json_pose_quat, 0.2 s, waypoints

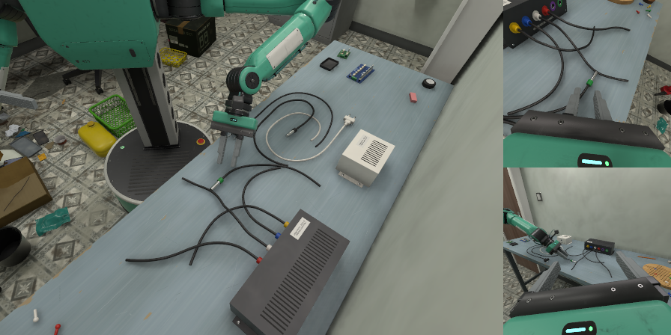R 541 -69 244, 30 95 -7, 94 -28 20, 110. L 516 330 40, 68 -28 -67, -38 -93 0, 26. Camera 963 318 602, -59 10 -80, 13 99 3
{"right": {"position": [0.541, -0.069, 0.244], "rotation": [0.346, -0.545, -0.489, -0.587], "gripper": 0.110}, "left": {"position": [0.516, 0.330, 0.040], "rotation": [0.079, 0.898, -0.175, 0.396], "gripper": 0.026}}

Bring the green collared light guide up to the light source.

{"right": {"position": [0.540, -0.069, 0.244], "rotation": [0.346, -0.544, -0.489, -0.587]}, "left": {"position": [0.517, 0.330, 0.040], "rotation": [0.080, 0.897, -0.182, 0.394]}}
